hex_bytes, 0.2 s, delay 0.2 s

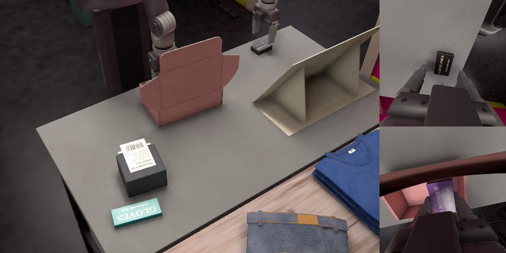R -90 916 1123, 0 100 0, -88 0 -47, 57. L 278 958 1461, -1 100 0, -59 -1 81, 78. Base. Camera 1029, -1 71 71, 100 1 0

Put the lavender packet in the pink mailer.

8037FC87E8008008006BD8008008008008008002AC800800800
